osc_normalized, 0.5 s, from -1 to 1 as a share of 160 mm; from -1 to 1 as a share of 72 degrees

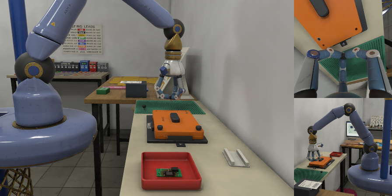R 501 117 867, 0 0 -100, -55 83 0, 10, tips 0 -13 131, 12 7 131, -11 6 131. Base. Camera 398 -673 1047, 1 98 -22, 100 -1 1

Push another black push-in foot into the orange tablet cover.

[0.277, -0.192, -0.109, -0.002, 0.000, -0.222, 1.00, 0.000, 0.000, 0.000, 0.005, -0.006, 0.001, -0.002, 0.005, 0.009, 0.000, 0.000, 0.000]
